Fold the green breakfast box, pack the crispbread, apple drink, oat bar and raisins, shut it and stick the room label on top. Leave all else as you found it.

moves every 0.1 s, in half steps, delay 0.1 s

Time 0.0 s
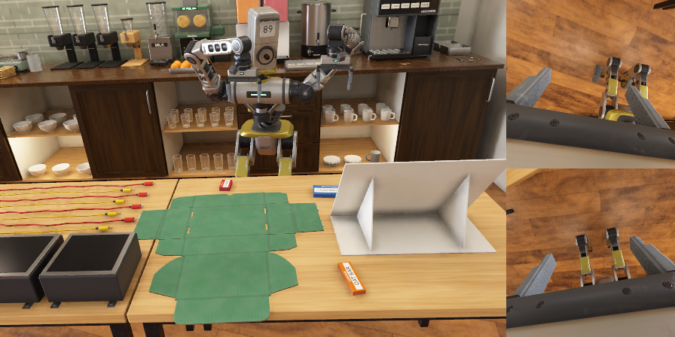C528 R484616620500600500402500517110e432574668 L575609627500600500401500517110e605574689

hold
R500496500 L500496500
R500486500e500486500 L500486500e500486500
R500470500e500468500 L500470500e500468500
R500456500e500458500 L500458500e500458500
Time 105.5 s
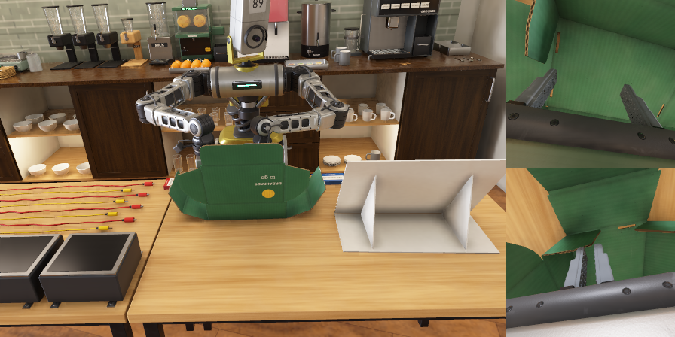C528 R454657516500600499497501600013e403604566 L500661522500598482400500499078e564615564

L533446543512496500460
L549470569514498500460
L558486585516500500475
L560492587518500498500
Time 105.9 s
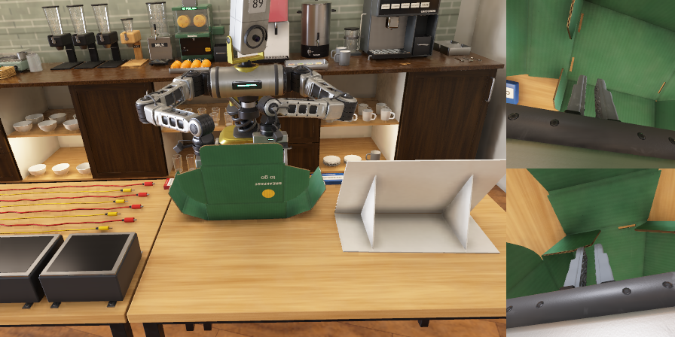C528 R454657516500600499497501600013e403604566 L508650534499599490400499497000e571609566

L554494579516500498500
L543496563514500500500e551484529
L523500535
L508502510
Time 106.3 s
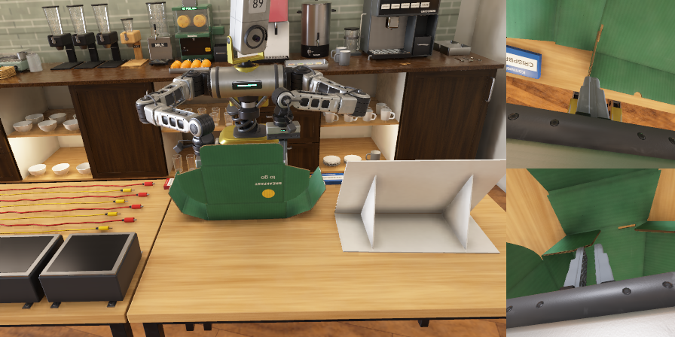C528 R454657516500600499497501600013e403604566 L518648550499600499400499497000e584608573

L500504498
hold
hold
hold
L498504494
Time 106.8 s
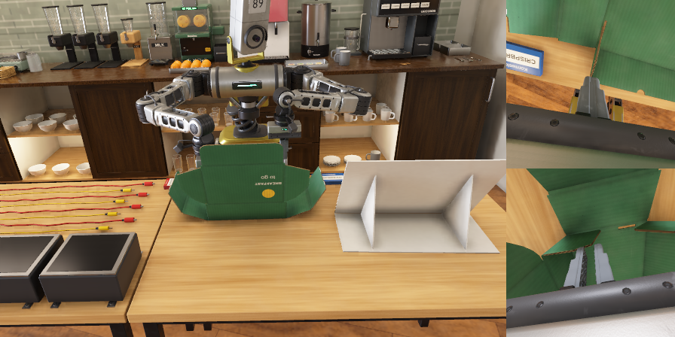C528 R454657516500600499497501600013e403604566 L519648550500600500400500497000e585608573

L498506492
L498506492
hold
hold
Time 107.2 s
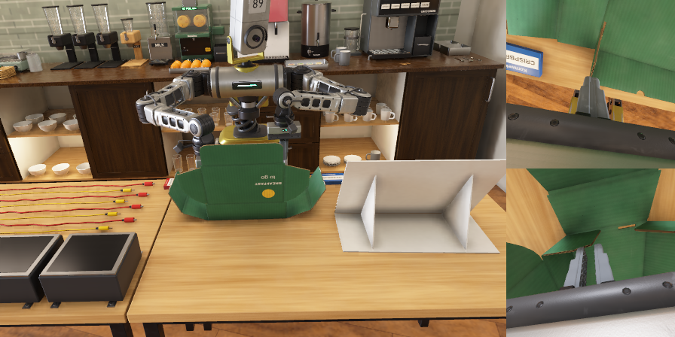C528 R454657516500600499497501600013e403604566 L518648550500600500400500497000e585608573

L500506498
L500530510502506500500
L502552518502510500500
L502548502500508500500
L500530478
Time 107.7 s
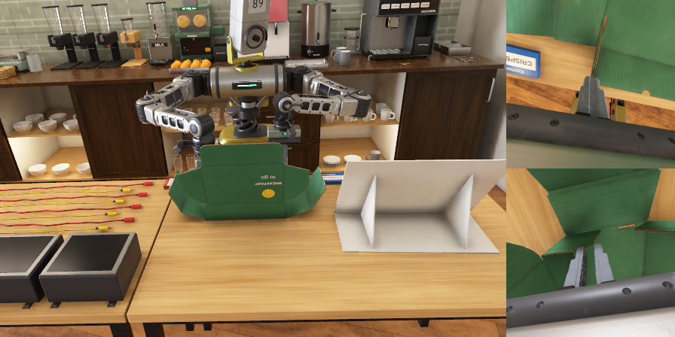C528 R454657516500600499497501600013e403604566 L519655553500600501400500501000e586611575

L499514458
L499512444
L499516438
L499522440
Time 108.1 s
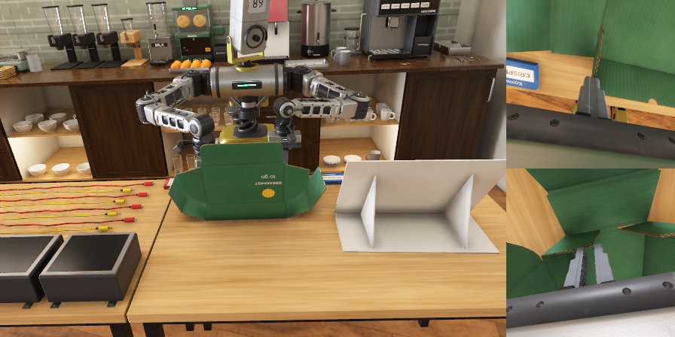C528 R454657516500600499497501600013e403604566 L518656545499600499400499502000e584611573

L499528444
R498528498 L499530450
R494528516504506500500 L501524468
R491526536504510500523
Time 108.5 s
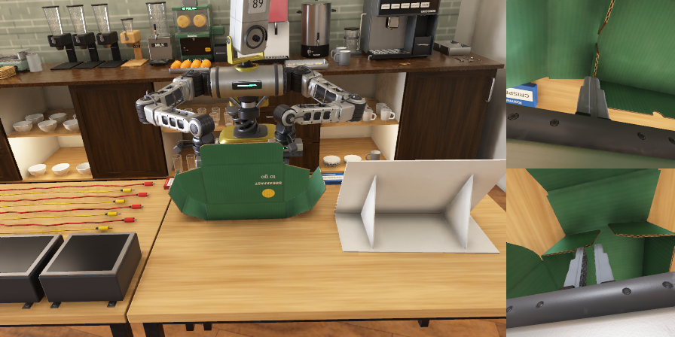C528 R454657516500600499497501600013e402604566 L518659534499600500400499502000e580612571

R491520536 L500512496
R495512524502502498538
R500510512
R502512504
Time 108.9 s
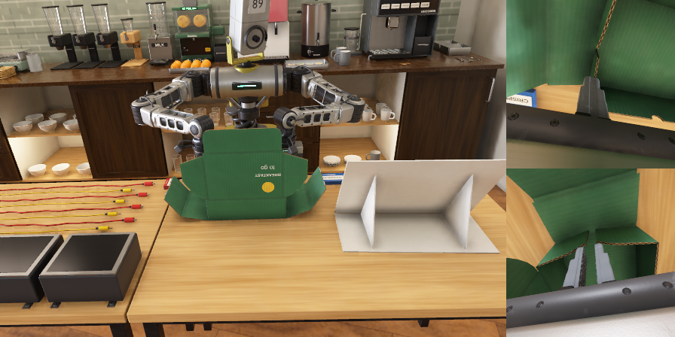C528 R453660522500600500501500600015e398606568 L518659532499600500400499502000e579612570

hold
hold
hold
hold
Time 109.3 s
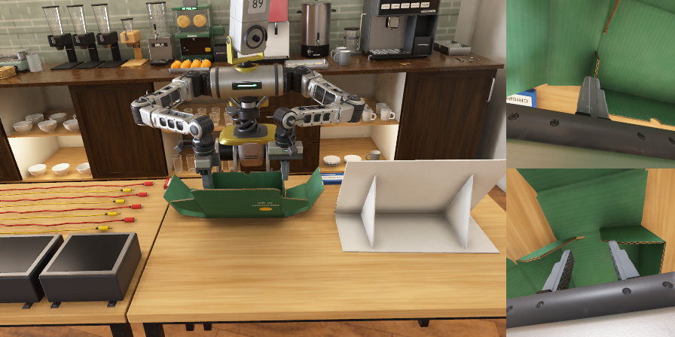C528 R453661523500600500501500600053e397606569 L518659532499600500400499502000e579612570

hold
hold
hold
hold
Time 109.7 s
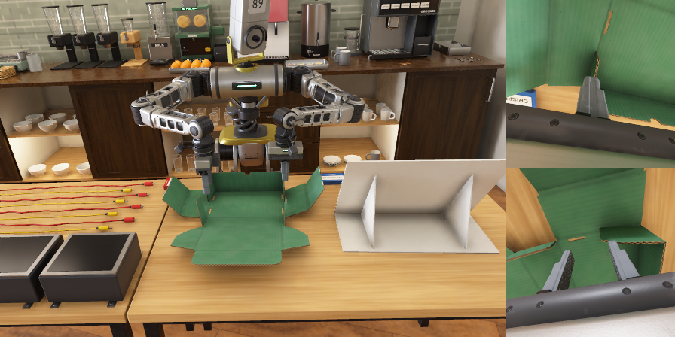C528 R453661523500600501501499600052e397606568 L518659532499600500400499502000e579612570

R500488498 L498490502
R498468494498502500460 L490470500500500498500
R490450478498502500460 L462456485490502500500e472474481
R481448462500502500465 L435460473482504502540e453474473
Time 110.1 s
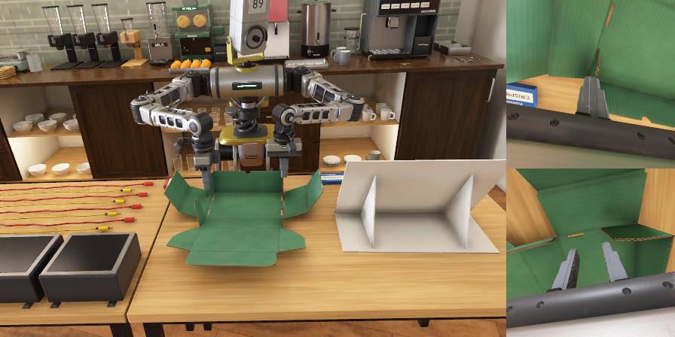C528 R453656522500600500502500600020e397605568 L516655532500600499400500502000e578611569

R467466437500504500500 L417488460478504502540e437488471
R458490419 L415522454480504500540
R462516419500504500500 L439564465486504500540
R471538431 L470596479494502502540
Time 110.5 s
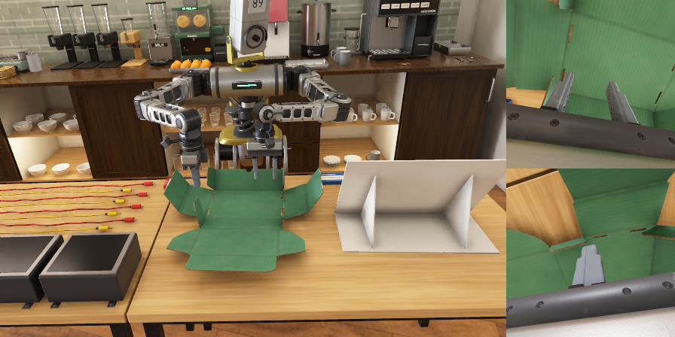C528 R445650508500600501504499600000e402600566 L499655523499599485400500506063e566608564

R487556454498502502500 L492602492498500502518
R497562472 L498590498
R500542486 L500562500
R500518496 L500538500
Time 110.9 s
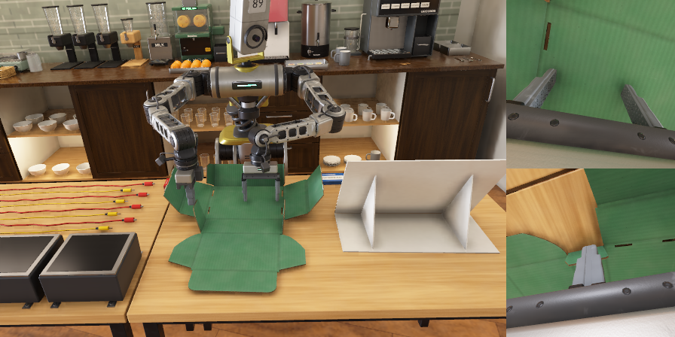C528 R443662499500600500506500600000e411605563 L497676522499599484400500506096e561619565

L500524500e500502500
L500522502e500504500
L500528502
R504502496 L500534502
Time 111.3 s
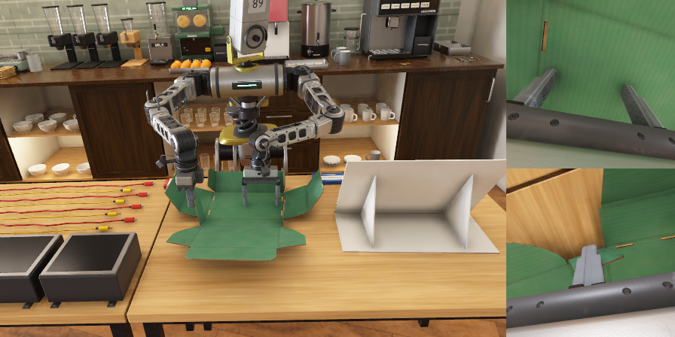C528 R443662499500600500506500600000e411605563 L497677522499598482400500506096e561619565

R524502495
R544502493
R554506489
R554516485
